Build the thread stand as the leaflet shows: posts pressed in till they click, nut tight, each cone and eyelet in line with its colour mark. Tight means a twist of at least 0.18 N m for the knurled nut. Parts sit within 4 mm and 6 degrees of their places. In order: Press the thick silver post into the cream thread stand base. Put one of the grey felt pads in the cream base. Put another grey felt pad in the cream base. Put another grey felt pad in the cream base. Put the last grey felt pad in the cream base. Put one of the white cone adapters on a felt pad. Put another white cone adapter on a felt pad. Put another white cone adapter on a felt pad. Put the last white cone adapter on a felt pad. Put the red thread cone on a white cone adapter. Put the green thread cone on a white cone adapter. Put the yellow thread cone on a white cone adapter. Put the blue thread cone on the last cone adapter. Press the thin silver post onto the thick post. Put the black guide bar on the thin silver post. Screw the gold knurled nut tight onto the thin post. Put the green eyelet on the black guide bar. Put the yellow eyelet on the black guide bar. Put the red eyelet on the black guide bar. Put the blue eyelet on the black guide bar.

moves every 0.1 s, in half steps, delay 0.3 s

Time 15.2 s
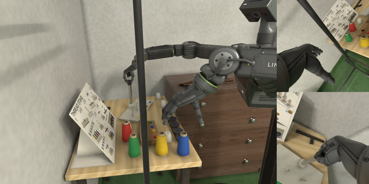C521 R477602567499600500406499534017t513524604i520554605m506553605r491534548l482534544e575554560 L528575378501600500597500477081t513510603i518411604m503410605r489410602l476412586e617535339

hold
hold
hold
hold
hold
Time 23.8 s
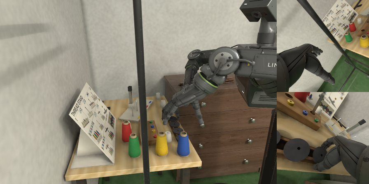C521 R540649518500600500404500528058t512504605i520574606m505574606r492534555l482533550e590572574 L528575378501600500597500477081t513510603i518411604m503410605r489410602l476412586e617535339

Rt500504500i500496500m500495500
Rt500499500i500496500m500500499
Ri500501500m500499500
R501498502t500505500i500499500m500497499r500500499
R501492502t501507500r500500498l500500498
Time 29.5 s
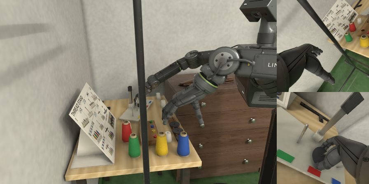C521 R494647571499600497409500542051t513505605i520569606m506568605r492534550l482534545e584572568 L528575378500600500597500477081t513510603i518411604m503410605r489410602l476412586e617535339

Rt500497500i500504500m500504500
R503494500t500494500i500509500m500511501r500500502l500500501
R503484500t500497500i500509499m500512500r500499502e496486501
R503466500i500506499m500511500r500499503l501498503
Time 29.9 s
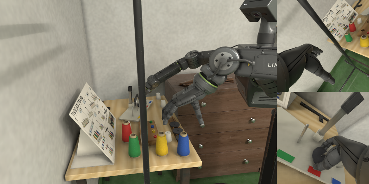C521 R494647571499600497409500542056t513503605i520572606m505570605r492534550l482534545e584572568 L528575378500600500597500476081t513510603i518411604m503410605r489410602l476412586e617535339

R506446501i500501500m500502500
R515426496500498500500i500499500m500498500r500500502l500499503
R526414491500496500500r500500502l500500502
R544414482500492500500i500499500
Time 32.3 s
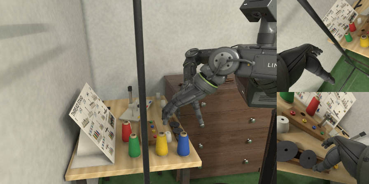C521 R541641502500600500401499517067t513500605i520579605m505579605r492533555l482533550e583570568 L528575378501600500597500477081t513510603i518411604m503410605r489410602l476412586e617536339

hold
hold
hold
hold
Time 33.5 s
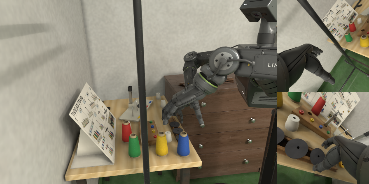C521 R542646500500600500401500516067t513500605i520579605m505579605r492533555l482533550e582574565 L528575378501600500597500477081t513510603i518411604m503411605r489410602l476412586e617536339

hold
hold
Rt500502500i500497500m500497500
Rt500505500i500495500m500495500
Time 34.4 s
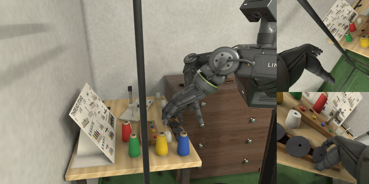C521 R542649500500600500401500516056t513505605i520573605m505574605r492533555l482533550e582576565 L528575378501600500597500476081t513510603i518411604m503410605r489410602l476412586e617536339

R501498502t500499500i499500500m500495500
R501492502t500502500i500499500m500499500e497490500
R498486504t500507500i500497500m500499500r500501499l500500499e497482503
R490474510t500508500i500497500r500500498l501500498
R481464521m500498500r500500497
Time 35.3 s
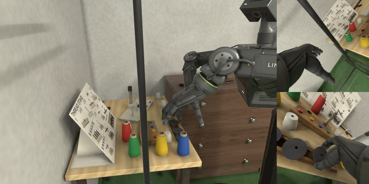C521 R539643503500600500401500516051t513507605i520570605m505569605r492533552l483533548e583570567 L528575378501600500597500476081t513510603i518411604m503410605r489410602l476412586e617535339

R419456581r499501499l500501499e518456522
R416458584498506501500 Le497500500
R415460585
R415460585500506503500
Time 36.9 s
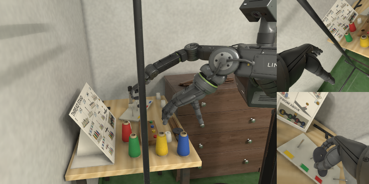C521 R489626551500600500403500525051t513507605i520570605m505569605r491534550l482534546e581560566 L528575378500600500597500476081t513510603i518411604m503410605r489410602l476412586e617536339

hold
hold
hold
hold
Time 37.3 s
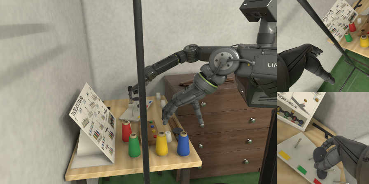C521 R488628552500600500403500526051t513507605i520570605m505569605r491534550l482534546e580561566 L528575378500600500597500477081t513510603i518411604m503411605r489410602l476412586e617536339

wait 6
R499500498501500502500
R496502495504500502500
R497504497
R499508498
R503512500
R503520500
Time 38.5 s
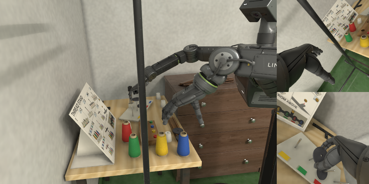C521 R487628552499600502403499525051t513507605i520570605m505569605r491534550l482534546e580561565 L528575378500600500597500477081t513510603i518411604m503410605r489410602l476412586e617536339

R503536500
R503554500t501506500m500497499r500501499
R503570500
R501574502
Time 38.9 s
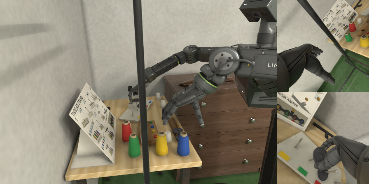C521 R487631552499600502403499526051t513507605i520570605m505569605r491534550l482534546e579563564 L528575378500600500597500476081t513510603i518411604m503411605r489410602l476412586e617536339

R503564500
R503548500e490526482
R503528500
hold
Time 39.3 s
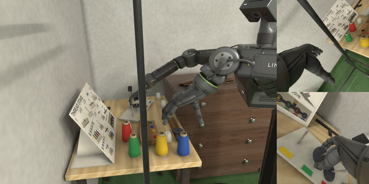C521 R487643552499600502403499526050t513506605i520570605m505569605r491535550l482534545e578570562 L528575378500600500597500477081t513510603i518411604m503410605r489410602l476412586e617536339

hold
hold
hold
Rt500503500i500498500m500499500
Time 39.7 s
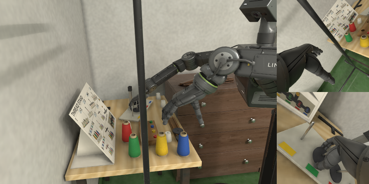C521 R487647552499600502403499526050t513506605i520570605m505569605r491535550l482534545e577572560 L528575378500600500597500476081t513510603i518411604m503410605r489410602l476412586e617535339

Rt501500500i500500501m500499500
Rt500499500i500501500m500501500
Rt500498500i500502500m500502500
Rt500498500i500503499m500503500
Rt500497500i500503500m500503500
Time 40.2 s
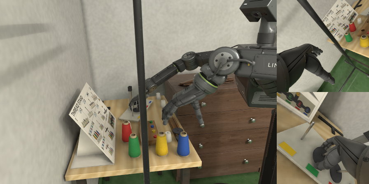C521 R487647552499600502403499526052t513506604i520570606m505569605r491535550l482534545e577572560 L528575378500600500597500477081t513510603i518411604m503410605r489410602l476412586e617535339

R503494503t500492500i500507500m500507500r500500502l500500501
R504486502t500491500r500500503
R506466498501498502500m500505500
R511450488500496500500t500500499l500500501
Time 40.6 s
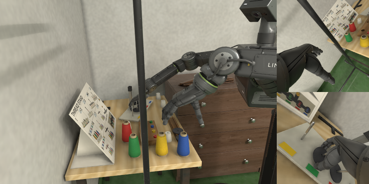C521 R487647551499600502403499526056t513505605i520574605m505572605r491535550l482534545e577572560 L528575378501600500597500476081t513510603i518411604m503411605r489410602l476412586e617535339

R522436477500494500500t500503500r500500502l500500501
R534432462500492500500l500500501
R550442444499490498500l500500501e521454529
R564456427499488498500r500500501l500500501
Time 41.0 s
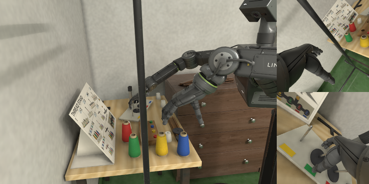C521 R488642551499600503403498524068t513498604i520579606m505578605r491535553l482534547e579567563 L528575378501600500597500476081t513510603i518411604m503410605r489410602l476412586e617535339

R575476415499486498500l500500501
R582492405499486498500r500499501
R586504399497486497500l501500501
R587512398497486497500e501502502
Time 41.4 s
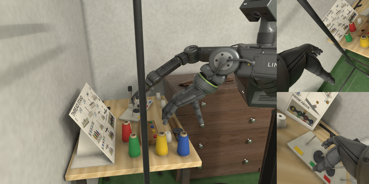C521 R496633541499600503402498519067t513500604i520579606m505578605r492535554l481534548e583561569 L528575378501600500597499477081t513510603i518411604m503410605r489410602l476412586e617535339

R589516397499484498500
R589516397499484498500l500499501
R589516397497486500500
R589516397496486498500
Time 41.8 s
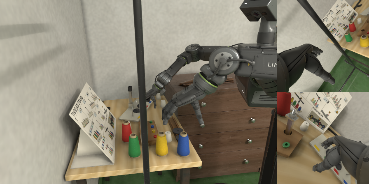C521 R510633524499600502401499510066t513500604i520579606m505578605r492534555l482534549e584561570 L528575378501600500597499477081t513510603i518411604m503411605r489410602l476412586e617536339

R587516398497486497500e476520473
R586518399499486498500e468524461
R581520406499486498500e467526457
R574524414499488498500e469532456
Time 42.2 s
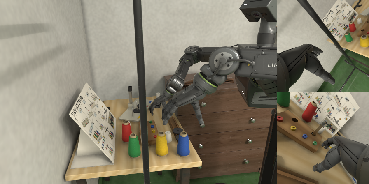C521 R525636506499600501400499502066t513500604i520579606m505578605r492534555l482533550e582565567 L528575378501600500597500476081t513510603i518411604m503410605r489410602l476412586e617536339

R561524429499490498500e475532463
R549524447497492500500e482530468
R533518465
R522514479
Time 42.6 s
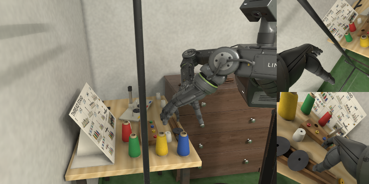C521 R538640490499600501400499494066t513500604i520579606m505578605r492534555l482533550e576570560 L528575378501600500597499477081t513510603i518411604m503410605r489410602l476412586e617535339

hold
hold
hold
hold
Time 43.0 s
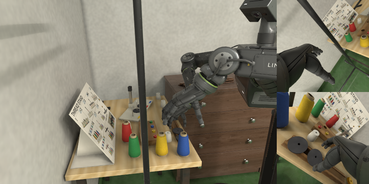C521 R543643483499600500400499492066t513500604i520579606m505578605r492534555l482533550e575573557 L528575378501600500597500477081t513510603i518411604m503410605r489410602l476412586e617536339

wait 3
R502510499
R502522499
R502530499
R503528500
R501518502
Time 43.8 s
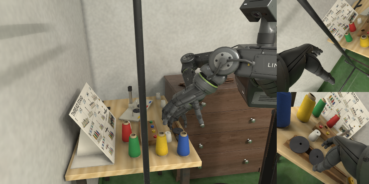C521 R544644483500600500400500492066t513500604i520579606m505578605r492534555l482533550e575575556 L528575378500600500597500477081t513510603i518411604m503411605r489410602l476412586e617536339

hold
R501502502
hold
hold
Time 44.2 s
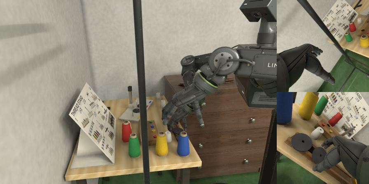C521 R543648483500600500400500491066t513500604i520579606m505578605r492534555l482533550e575577556 L528575378501600500597500476081t513510603i518411604m503410605r489410602l476412586e617536339

hold
Rt500505500i500496500m500495500
hold
Rt500505500i500496500m500495500
Rt500505500i500496500m500495500
Rt500505500i500496500m500495500
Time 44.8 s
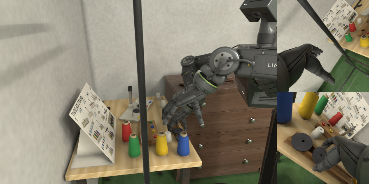C521 R543649483500600500400500491060t513503604i520576606m505575605r492534555l482533550e575577556 L528575378501600500597500477081t513510603i518411604m503411605r489410602l476412586e617536339

Rt500505500i500496500m500495500
Rt500499500i500496500m500501500
Ri500496500m500501500
R503492503i500499500
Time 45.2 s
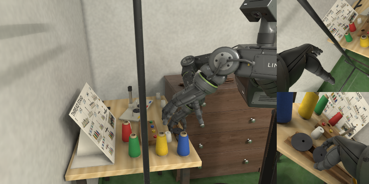C521 R543649483500600500400500491053t513506604i520572606m505571605r492534555l482533550e575577556 L528575378501600500597500477081t513510603i518411604m503411605r489410602l476412586e617536339

R501484507t500507500m500497500
R495470519t500509500i500499500m500496500r500500498l501500498
R491460533e510460528
R483454558t500506500i500497500r500500497
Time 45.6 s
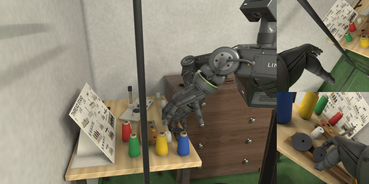C521 R543648483500600500400500492053t513505604i520570606m505572605r492534555l482533550e575577556 L528575378501600500597500476081t513510603i518411604m503410605r489410602l476412586e617536339

R475452580500502500500l500500498
R468458603i499497500m500496499r500500498
R464464620500504500500r500500498e567454572
R463472631r500501498l500501499e574452571
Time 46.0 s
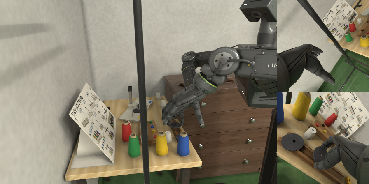C521 R541641491499600500400499492051t513507605i520570606m505571605r492534553l482533548e579570564 L528575378501600500597500476081t513510603i518411604m503411605r489410602l476412586e617536339

R461476635500504500500
R461480635
R461480635502504499500
R459480637501504502500
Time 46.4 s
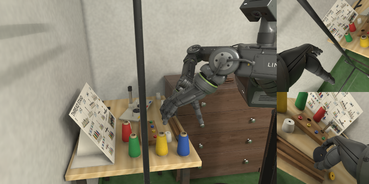C521 R534635513500600500400500493051t513507605i520570606m505571605r492534550l482534546e591562576 L528575378501600500597500476081t513510603i518411604m503410605r489410602l476412586e617535339

R459478637501504502500e550472526
R458480635501504502500e539474520
R455480635e524476511
R451480633501504502500e516490507
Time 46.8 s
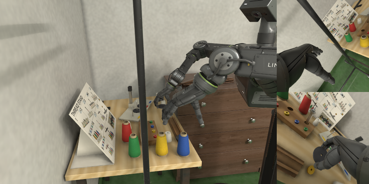C521 R527632536500600500400500495051t513507605i520570606m505571605r492535550l482534546e602557583 L528575378500600500597500476081t513510603i518411604m503410605r489410602l476412586e617536339

R448478633501504502500e508502504
R446480630e492504496
R443482626500504500500e480512491
R440486619501504502500e463518483
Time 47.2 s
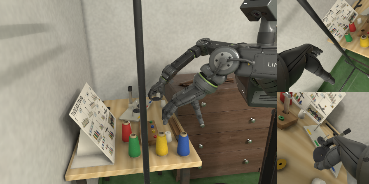C521 R518629559500600500400500497051t513507605i520570606m505571605r492535550l482534546e606555584 L528575378500600500597500477081t513510603i518411604m503410605r489410602l476412586e617535339

R442492606e456528481
R448498589e451532475
R460504568501502502500
R473508546
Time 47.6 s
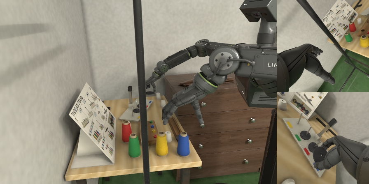C521 R508627580500600500400500499051t513507605i520570606m505571605r492535550l482534546e601557582 L528575378500600500597500476081t513510603i518411604m503411605r489410602l476412586e617536339

R485508525
R493506511
hold
hold
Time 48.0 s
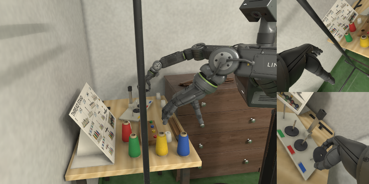C521 R502628589500600500400500500051t513507605i520570606m505571605r492535550l482534546e596562579 L528575378500600500597500476081t513510603i518411604m503411605r489410602l476412586e617536339

hold
hold
hold
hold
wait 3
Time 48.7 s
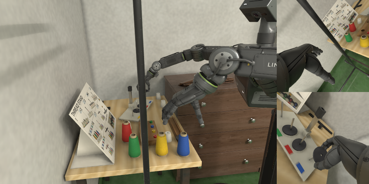C521 R501628590499600500400499500051t513507605i520570606m505571605r492535550l482534546e595563578 L528575378500600500597500476081t513510603i518411604m503410605r489410602l476412586e617536339

hold
hold
R502498499
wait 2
R503498497
R502500496
R502502496
R502506496
R503510497
R502518499
R503536500
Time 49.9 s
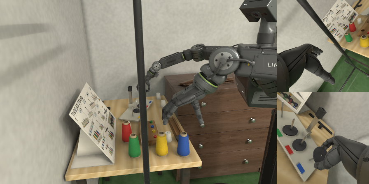C521 R501628589499600500400499500051t513507605i520570606m505571605r492535550l482534546e595563578 L528575378500600500597500476081t513510603i518411604m503410605r489410602l476412586e617536339

R503554500
R503570500
R502576499
R503566500
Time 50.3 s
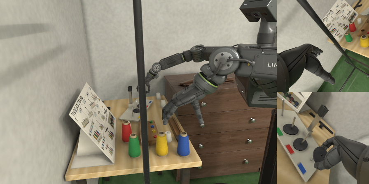C521 R501633589500600500400500500051t513507605i520570606m505571605r492535550l482534546e594566577 L528575378500600500597500477081t513510603i518411604m503410605r489410602l476412586e617536339

R502550499
R503528500
hold
hold
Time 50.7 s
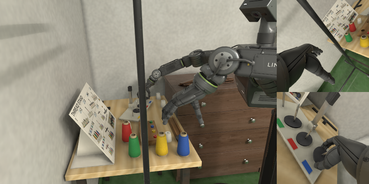C521 R501645589500600500400500500051t513507605i520570606m505571605r492535550l482534546e592574574 L528575378501600500597500476081t513510603i518411604m503410605r489410602l476412586e617536339

hold
Rt501504500i500498500m500498500l500500499
Rt500501500i500499500m500499500l500500499
Rt500499500i500501500m500501500l500500501
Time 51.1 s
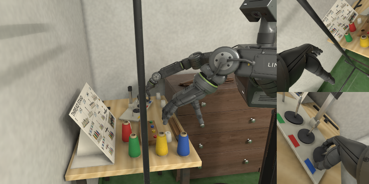C521 R501647589500600500400500500051t513507605i520570606m505571605r492535550l482534546e591575574 L528575378500600500597500477081t513510603i518411604m503410605r489410602l476412586e617536339

R502500499t500499500i500502500l500500501
Rt500498500i500503500m500502500
Rt500498500i500503500m500503500
R503492500t500494500i500507500m500507500r500500501
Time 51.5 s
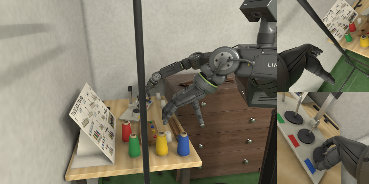C521 R501647589499600500400499500053t513506605i520571606m505572605r492535550l482534546e591575574 L528575378500600500597500477081t513510603i518411604m503410605r489410602l476412586e617536339

R503482500t500493500i500508500m500507500r500500502l501499502
R506464495500498500500t500496500i500505500e507468512
R513446487500496500500i500501500m500501500r500500502l501499502
R525430474500494500500t500501500r500500502
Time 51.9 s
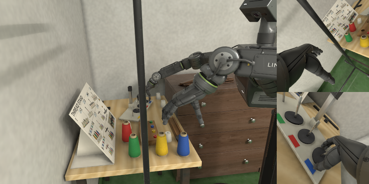C521 R501646589500600500400500500065t513501605i520578606m505578605r492535551l482533547e592574574 L528575378501600500597499476081t513510603i518411604m503410605r489410602l476412586e617536339

R538426458500492500500l500500502
R555432437499490498500r500500502
R566444420499488498500
R577462404499488498500
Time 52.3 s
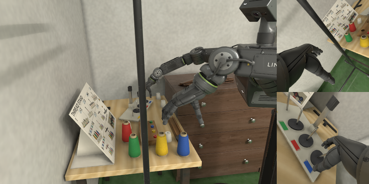C521 R505636585499600501400499497067t512500605i520579606m505579605r492534553l482533549e597565579 L528575378501600500597499476081t513510603i518411604m503410605r489410602l476412586e617535339

R582478392497488500500r500499501e556462524
R581488385497488500500e546478519
R580494380499486498500e537490514
R576496378499486498500e526498510
